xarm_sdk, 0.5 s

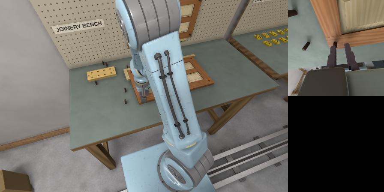R 430 34 50, 0 1 -100, 0 -100 -1, 20. Base. Camera 7 161 634, 57 -19 -80, -31 -95 0
arm.set_servo_cartesian([429.6, 34.3, 50.5, -179.4, -0.2, 0.2])
arm.set_gripper_position(239)
base.move(0.0, 0.0, 0.0)

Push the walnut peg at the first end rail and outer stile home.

arm.set_servo_cartesian([423.7, 35.8, 31.4, -179.9, 0.4, 0.3])
